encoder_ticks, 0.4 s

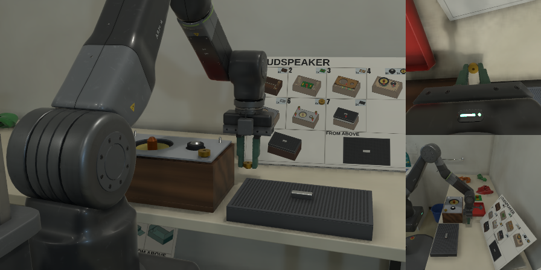R joints 3 49 80 0 51 -4, 597 -96 41, 0 0 -100, 2 -100 0, 22. Torso joints 411. Base. Camera -392 -328 381, 91 32 -26, 32 -95 -1
2086,2606,2957,2051,2629,1997,22,411,0,0,2048

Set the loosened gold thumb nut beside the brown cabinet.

2086,2611,2956,2051,2626,2008,0,411,0,0,2048
